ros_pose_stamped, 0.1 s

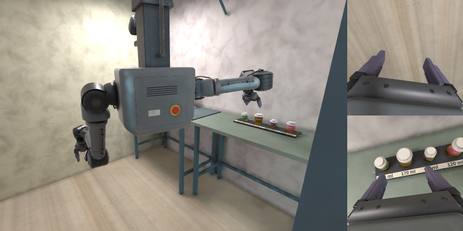R 167 -863 997, 14 -66 -74, -98 -20 0, 94. L 500 332 677, 7 -6 -100, -19 -98 4, 94. Base. Camera -745 277 1299, 86 -43 -28, -45 -89 -1
right_pose: {position: {x: 0.1666, y: -0.8630, z: 0.9972}, orientation: {x: 0.724, y: -0.589, z: 0.278, w: 0.226}}
right_gripper: {position: 0.0939}
left_pose: {position: {x: 0.5004, y: 0.3320, z: 0.6765}, orientation: {x: 0.995, y: -0.094, z: 0.038, w: 0.025}}
left_gripper: {position: 0.0940}
base: {forward: 0.0000, left: 0.0000, turn_left: 0.000}

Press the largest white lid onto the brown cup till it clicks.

finished: true
